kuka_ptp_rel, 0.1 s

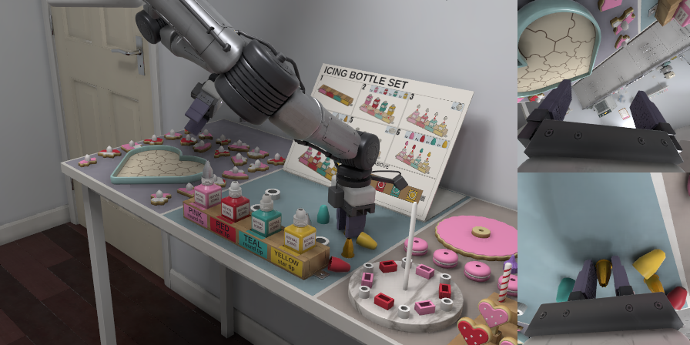R joints 48 20 -92 65 -122 60 -149, 489 -127 16, 0 0 -100, 40 -92 0, 27. L joints -21 45 -30 122 75 -80 34, 114 180 140, -50 -59 -64, 19 -79 59, 94. Torso joints 692. Base. Camera 363 -1196 570, -6 92 -38, 100 6 0

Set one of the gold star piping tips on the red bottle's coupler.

R: GRIP(15.3)
